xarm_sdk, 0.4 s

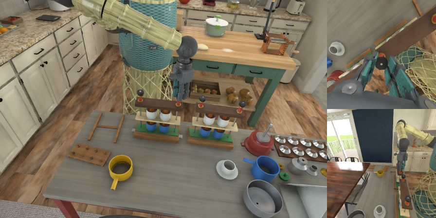R 655 59 1137, 0 1 -100, -94 -33 -1, 29. Camera 1343 -193 1674, -73 19 -66, 19 98 7
arm.set_servo_cartesian([655.1, 59.1, 1137.5, -179.7, 0.7, -70.6])
arm.set_gripper_position(219)

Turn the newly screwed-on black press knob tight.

arm.set_servo_cartesian([655.4, 58.8, 1137.2, -180.1, 0.3, -121.4])
arm.set_gripper_position(174)
